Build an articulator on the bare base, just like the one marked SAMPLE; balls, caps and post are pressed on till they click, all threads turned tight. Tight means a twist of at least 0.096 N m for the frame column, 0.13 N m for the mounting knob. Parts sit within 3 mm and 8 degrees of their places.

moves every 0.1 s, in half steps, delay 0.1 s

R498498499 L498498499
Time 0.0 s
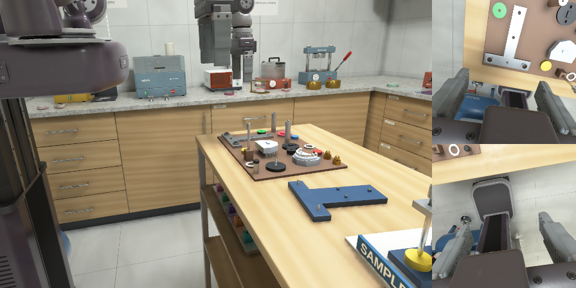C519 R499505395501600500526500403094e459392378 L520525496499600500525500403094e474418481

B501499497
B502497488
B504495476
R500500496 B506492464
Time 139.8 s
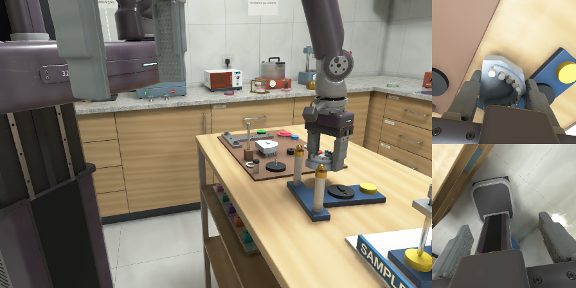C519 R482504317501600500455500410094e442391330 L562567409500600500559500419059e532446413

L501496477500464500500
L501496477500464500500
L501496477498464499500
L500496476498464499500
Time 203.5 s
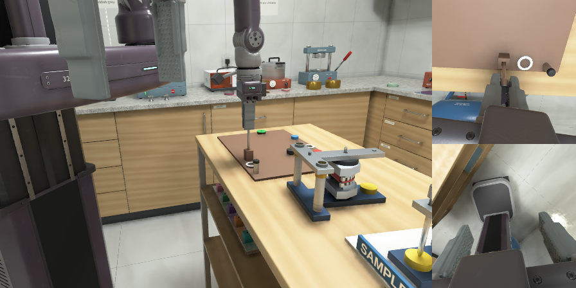C519 R482504317501600500455500410094e441392330 L520550446500600500509500400013e506422440

L502416494500502500500
L522422475500506500500
L546438455500508500500
L562456442499510502500
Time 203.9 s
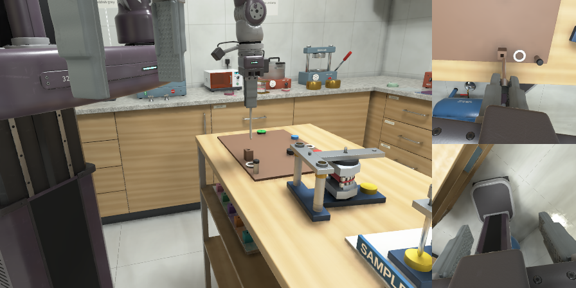C519 R481504317501600500455500410094e441392331 L523534442500600501506501400013e498411433

L572468435497512501500
L573474432496512498500
L571474433496512498500
L570474434498512499500
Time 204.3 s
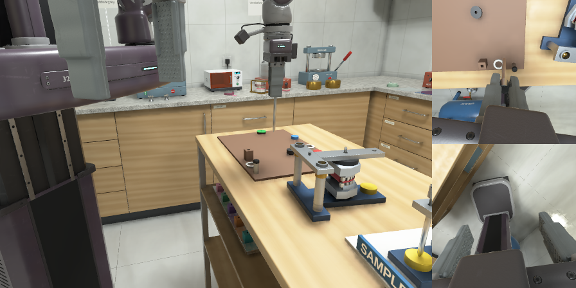C519 R482504317501600500455500410094e441392331 L539527429500600501498501400012e502410424

L570474434498512499500
L571474433498512499500
L573476432498514499500
L573476433498514499500
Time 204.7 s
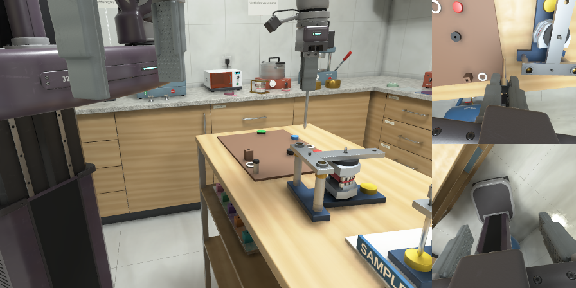C519 R482504317501600500455500410094e440392331 L552522416499600501490501400012e507412419

L573476433499512497500
L573478433499512497500
L570484434498512499500
L560508443498510499500
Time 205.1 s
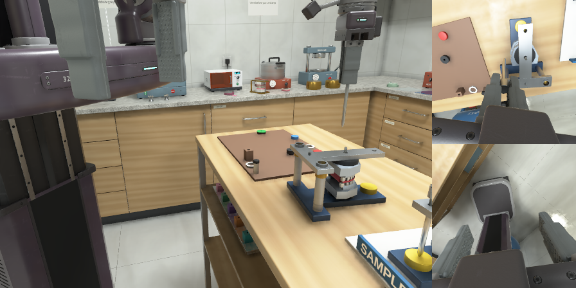C519 R482504317501600500455500410094e440392331 L571517400499600501479501402012e517419410

L546532455499508497500
L526542474499506497500
L508536491
L498522499
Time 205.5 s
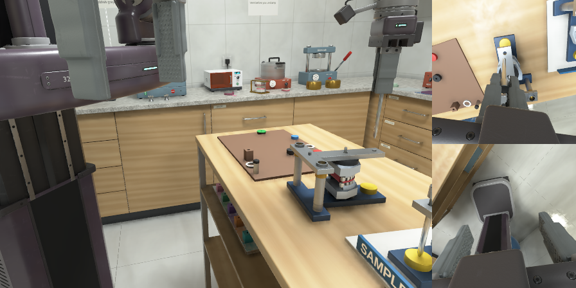C519 R482505317501600500455500410094e440392331 L579523392500600500474500403012e524427406

hold
hold
L498498499
hold
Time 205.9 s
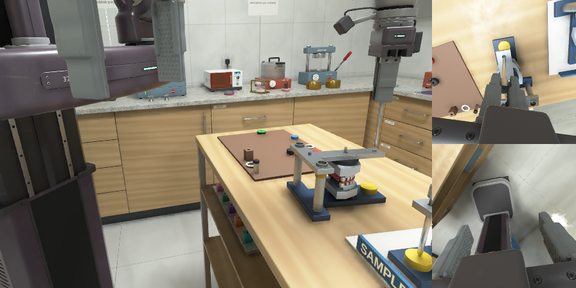C519 R482504317501600500455500410094e440392331 L579525392500600500474500403012e524428406

L500502500
L499506502
L498508504
L497508501
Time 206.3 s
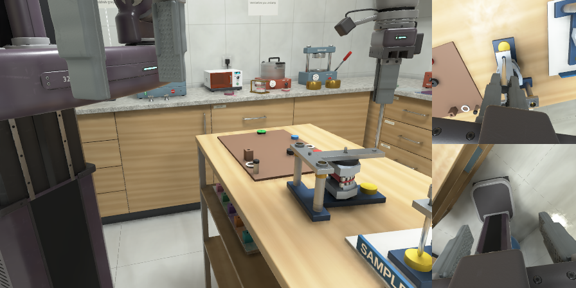C519 R482504317501600500455500410094e440392331 L580527392500600500474500403012e524429406

L498508499
L498508499
L497508501
L497508501
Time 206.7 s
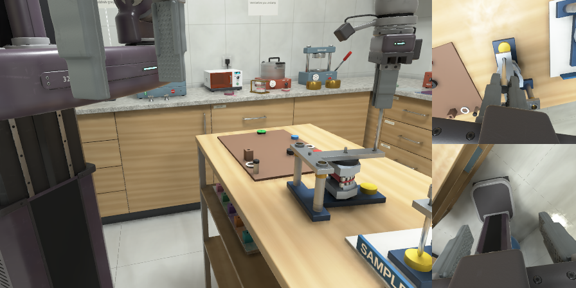C519 R482504317501600500455500410094e440392331 L580529392500600500474500403012e525430406

L498506499
L500502500
hold
L497498501
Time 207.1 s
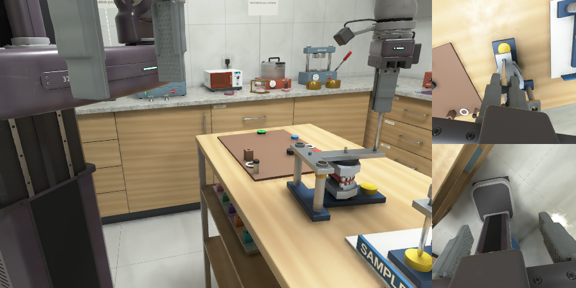C519 R482504317501600500455500410094e440392331 L580530392500600500474500403012e526431406

hold
L497502501
L498518499
L498536499
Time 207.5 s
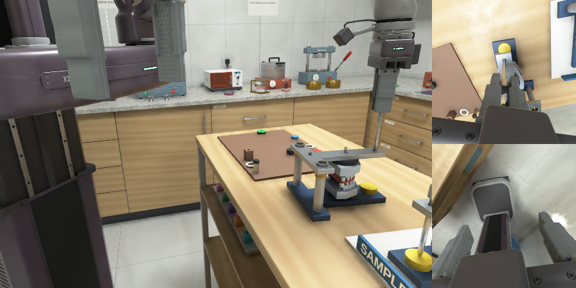C519 R482504317501600500455500410094e440392331 L580531393500600500474500403012e526432406

L498548499
L497552501
L497548501
L497538501
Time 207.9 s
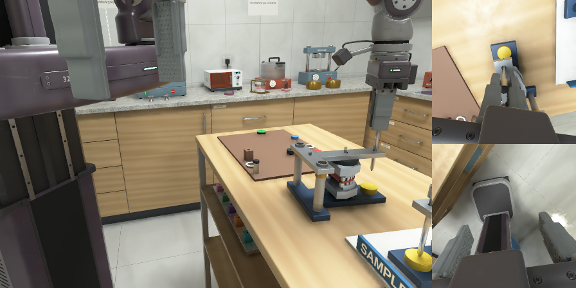C519 R482504317501600500455500410094e440392331 L580542392500600500474500403012e529439405

L497526501
L497514501
L498510499
L498508499
